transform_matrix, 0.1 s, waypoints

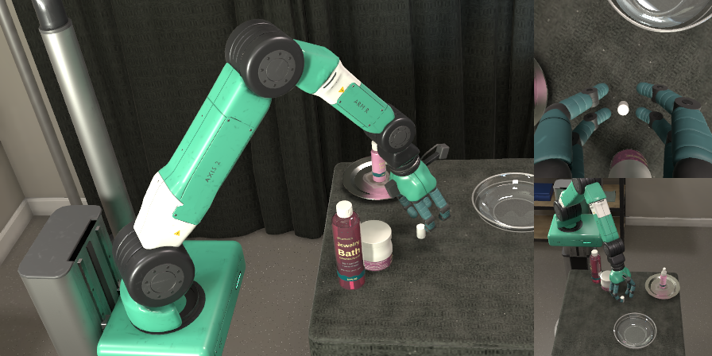R 513 313 52, 26 18 -95, 57 -82 0, 34, tips 18 -25 147, 18 25 146, -18 25 147, -18 -25 147. Camera 521 -832 1001, -22 78 -58, 97 17 -15
matrix: 0.777 0.575 0.256 0.513 0.545 -0.818 0.182 0.313 0.314 -0.002 -0.949 0.052; gripper: 0.034; thumb: 0.018 -0.025 0.147; index: 0.018 0.025 0.146; middle: -0.018 0.025 0.147; ring: -0.018 -0.025 0.147

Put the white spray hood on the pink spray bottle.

matrix: 0.776 0.576 0.256 0.513 0.547 -0.817 0.182 0.313 0.314 -0.001 -0.949 0.032; index: 0.018 0.025 0.147
